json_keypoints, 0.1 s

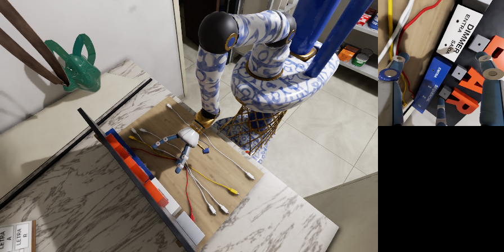R 609 42 95, 93 12 -34, 35 -3 94, 142, tips 0 -77 148, 71 41 147, -71 41 147. Base. Camera 678 315 772, -28 -44 -85, -79 61 -6
{"arm": {"points": [497.5, 27.3, 136.5, 580.9, 45.0, 19.5, 637.5, 39.3, 171.3], "thumb": [0.0, -77.4, 148.0], "index": [70.9, 40.9, 146.6], "middle": [-70.9, 40.9, 146.7]}, "base": [0.0, 0.0, 0.000]}

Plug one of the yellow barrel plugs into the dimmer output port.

{"arm": {"points": [471.4, 27.8, 149.0, 535.5, 38.8, 19.6, 615.0, 42.5, 160.8], "thumb": [0.0, -86.4, 144.7], "index": [70.7, 40.8, 146.8], "middle": [-70.7, 40.8, 146.8]}, "base": [0.1, -0.1, 0.000]}
